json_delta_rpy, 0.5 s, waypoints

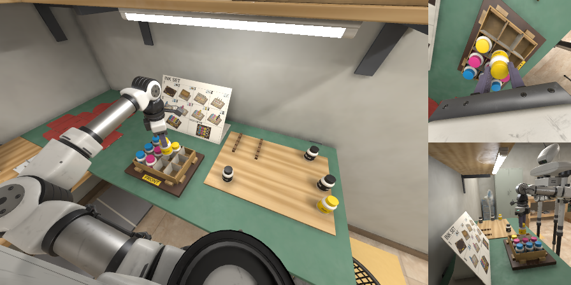R 629 325 179, -1 0 -100, -81 -58 0, 35. Base. Head 14 46. Camera 248 19 623, 68 17 -72, 24 -97 0

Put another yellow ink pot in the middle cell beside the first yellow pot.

{"arm": {"position": {"x": 0.1, "y": 0.2, "z": -43.0}, "grip": 0.27}, "base": {"forward": 0.0, "left": 0.1, "turn_left": 0.0}}
